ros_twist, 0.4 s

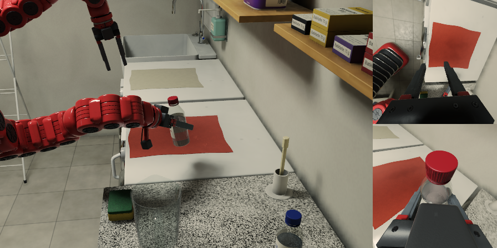R 654 -387 133, 86 -6 -51, 1 -99 13, 55. L 652 -104 281, 16 -13 -98, 83 -53 20, 47. Camera -188 -1060 688, 70 55 -46, 61 -79 0

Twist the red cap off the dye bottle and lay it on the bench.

right_twist: {linear: {x: 0.041, y: 0.217, z: -0.021}, angular: {x: -0.14, y: -0.04, z: 0.59}}
right_gripper: {position: 0.045}
left_twist: {linear: {x: -0.016, y: -0.167, z: -0.022}, angular: {x: 0.28, y: -0.29, z: -1.74}}
left_gripper: {position: 0.047}
